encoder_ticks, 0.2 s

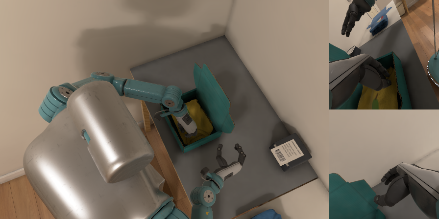R joints -11 35 -27 130 -41 -40 145, 436 -168 182, 70 67 -26, 69 -72 0, 45, tips 15 16 124, 21 76 125, 4 77 125. L joints 44 24 -63 97 58 -64 -25, 401 21 47, -1 7 -100, -15 99 7, 8, tips 15 -35 124, 21 -58 126, 4 -58 125. Torso joints 344. Base. Camera 15 -260 1254, 30 32 -90, 73 -69 0
1928,2449,1735,3524,1579,1594,3701,45,15,16,124,21,76,125,4,77,125,2545,2323,1334,3148,2705,1316,1764,8,15,-35,124,21,-58,126,4,-58,125,344,0,0,2048

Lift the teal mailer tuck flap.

1928,2448,1735,3523,1579,1595,3701,45,15,16,124,21,76,125,4,76,125,2553,2336,1354,3185,2703,1302,1804,27,15,-24,124,21,-70,125,4,-70,125,345,0,0,2048
